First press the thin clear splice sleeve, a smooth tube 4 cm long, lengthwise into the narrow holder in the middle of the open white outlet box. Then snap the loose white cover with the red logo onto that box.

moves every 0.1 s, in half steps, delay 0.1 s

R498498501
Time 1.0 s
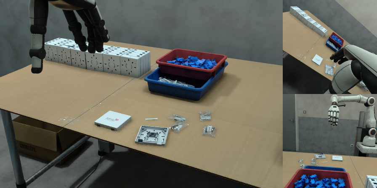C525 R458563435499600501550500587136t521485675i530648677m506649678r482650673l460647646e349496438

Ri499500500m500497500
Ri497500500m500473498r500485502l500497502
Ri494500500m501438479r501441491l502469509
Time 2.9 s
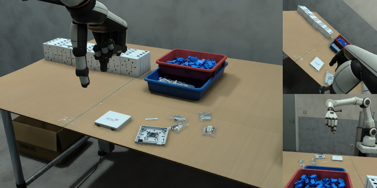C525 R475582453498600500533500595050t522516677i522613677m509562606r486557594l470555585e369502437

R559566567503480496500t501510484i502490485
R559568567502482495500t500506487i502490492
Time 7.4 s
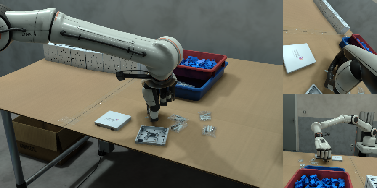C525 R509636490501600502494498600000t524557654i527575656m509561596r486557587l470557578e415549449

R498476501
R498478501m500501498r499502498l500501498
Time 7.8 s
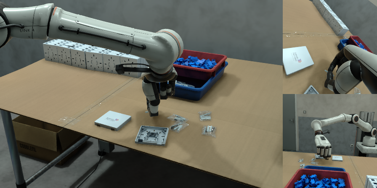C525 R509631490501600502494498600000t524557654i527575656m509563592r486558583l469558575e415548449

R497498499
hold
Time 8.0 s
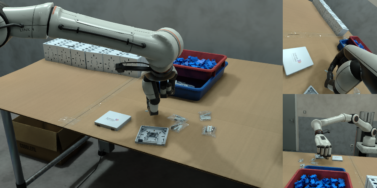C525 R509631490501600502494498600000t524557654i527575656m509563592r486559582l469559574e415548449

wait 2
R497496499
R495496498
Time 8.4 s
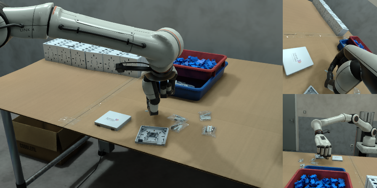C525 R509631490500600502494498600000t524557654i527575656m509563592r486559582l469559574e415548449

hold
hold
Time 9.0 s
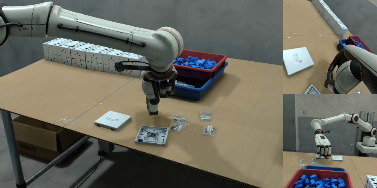C525 R509630488499600502496498600000t524557654i527575656m509563592r486559582l469559574e414547449

R500478421499522507500
R501484410497526508500
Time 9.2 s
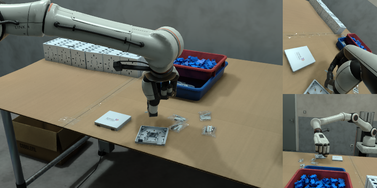C525 R509628481498600502502498600000t524557654i527575656m509563592r486559582l469559574e414545446

R501496414497524508500
R499506437498516505500
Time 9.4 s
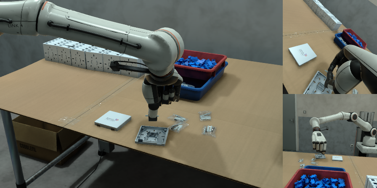C525 R509627471495600501513499599000t524557654i527575656m509563592r486559582l469559574e412543442

R499514462500510504500
R498514483
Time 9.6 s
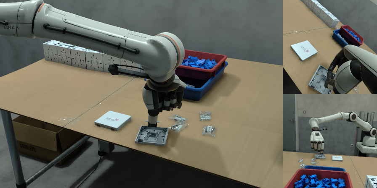C525 R509628465493600502518499598000t524557654i527575656m509563592r486559582l469559574e412543438

R499510494
R498502501
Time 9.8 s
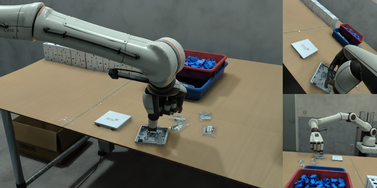C525 R509630464492600502519499598000t524557654i527575656m509563592r486559582l469559574e413544437

R498500501497500499500
R498498501
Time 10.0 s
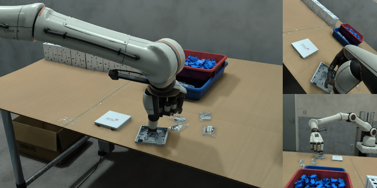C525 R509630464492600502519500598000t524557654i527575656m509563592r486559582l469559574e413544437

hold
hold
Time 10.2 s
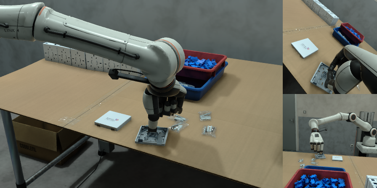C525 R510630464492600501519501598000t524557654i527575656m509563592r486559582l469559574e413544438

hold
R497504499
R496512502502500499500
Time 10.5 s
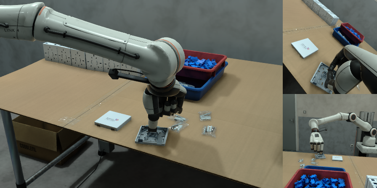C525 R510630464492600501519501598000t524557654i527575656m509563592r486559582l469559574e413544438

R496518502
R498516501
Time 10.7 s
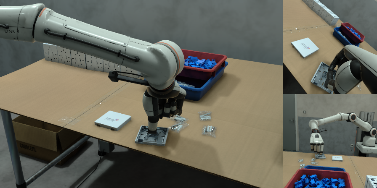C525 R509632464492600502519500598000t524557654i527575656m509563592r486559582l469559574e413544438

R497514499
R497510499
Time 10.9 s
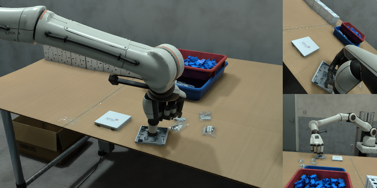C525 R509634464492600502519500598000t524557654i527575656m509563592r486559582l469559574e413545438

R497508499
R498506501
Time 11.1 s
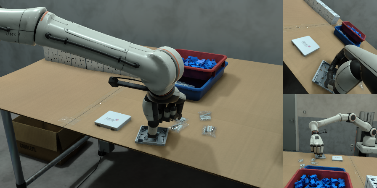C525 R509635464492600502519500598000t524557654i527575656m509563592r486559582l469559574e413545437

R498504501
R498502501
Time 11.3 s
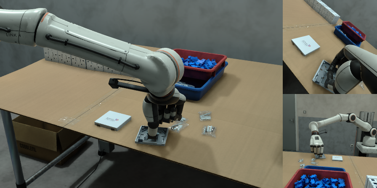C525 R509636464492600502519500598000t524557654i527575656m509563592r486559582l469559574e413545437

hold
R497500499
R497498499
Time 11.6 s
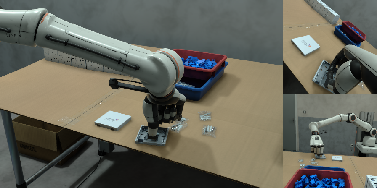C525 R509636464492600502519500598000t524557654i527575656m509563592r486559582l469559574e413545438

R497496499r500501499
Rt500501500i500499500r500500499
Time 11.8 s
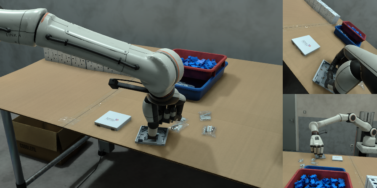C525 R509636464492600502519500598000t524557654i527575656m509563592r486560582l469559574e413545437

Rt500499500i500501500r500499500
Rt500498500r500500501
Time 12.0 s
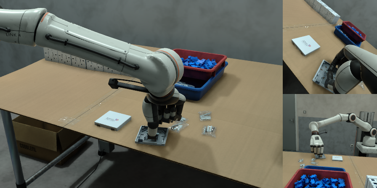C525 R509636464492600502519500598000t524557654i526575656m509563592r486560581l469559574e413545437

Rt500498500i500502500
Rt500495500i499505500m500500503r500500502l500499502
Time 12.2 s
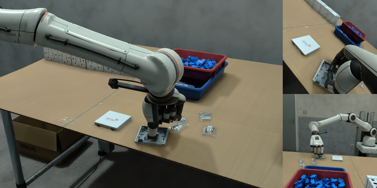C525 R509636464492600502519500598000t524556654i527576656m509563592r486559582l469559574e413545437

Rt500495500i499507500m500497505r500497504
Rt500496500m500497506r500496505l501497505
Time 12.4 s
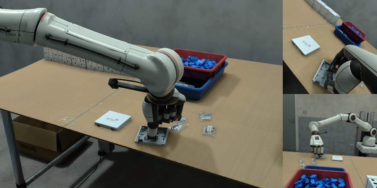C525 R509636464492600502519500598000t524553654i526579656m510563594r486559583l469558575e413545437

Rm500497506r500497505l501499504
Rt500499500i500501500m499500503r500500503
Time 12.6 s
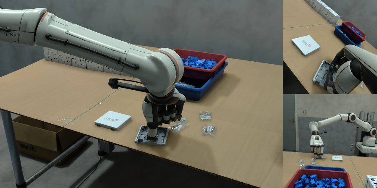C525 R509636464492600502519500598000t524551654i526583656m510560598r486556587l469556578e413545437

R498496501m499500503r500500503l500500502
R498492501m500501503r500500503l500500502
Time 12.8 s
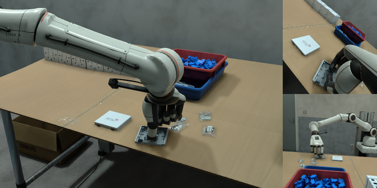C525 R509636464492600502519500598000t524550654i526583656m509560600r486556589l469557580e413545437

R500486500r500500503l500500502
R501478497m500501502r500501502l500500502
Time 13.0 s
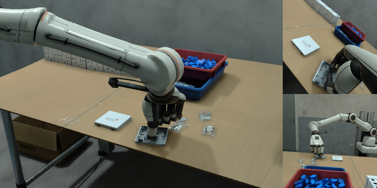C525 R509635464492600502519500598001t524550654i526584656m509560602r486555591l469557581e413545438

R504470498m500501502r500501502l500500502
R506466499m500501502
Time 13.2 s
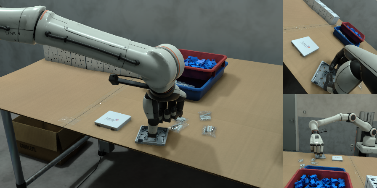C525 R510633464492600502519500598001t524550654i526584656m509560603r486556593l469557582e413545437

R508464498m500501502r500501501l501499501
R510468497l501499501
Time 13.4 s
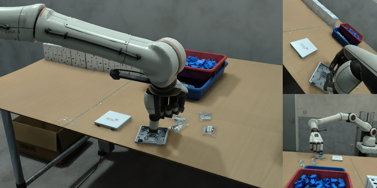C525 R511629464492600502519500598001t524550654i526584656m509561604r486557593l469557583e413545437

R508474498l501499501
R504486498
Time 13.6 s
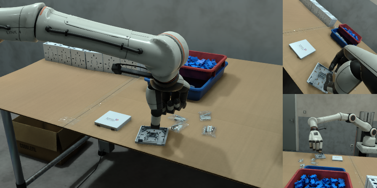C525 R512626463492600502519500598001t524550654i526584656m509561605r486557594l470556584e414546437

hold
hold
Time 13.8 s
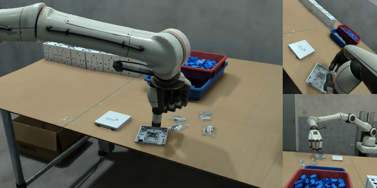C525 R513625463492600502519500598001t524550654i526584656m509561605r486557594l470555584e414547437

R498496501
Ri500500501
Rt500495506i499505506m499500506
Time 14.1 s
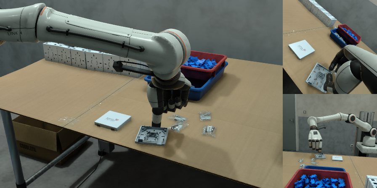C525 R513625463492600502519500598001t524550654i526584656m509561605r486557594l470555584e414547437

Rt500479518i498526519m498503527
Rt501460522i501548521m497531559
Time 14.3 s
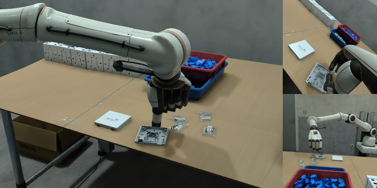C525 R513625463492600502519500598003t524549656i525585659m509561607r486557594l470555584e414547437

Rt500452514i504552510m498577562
Rt499460503i508533500m500573538
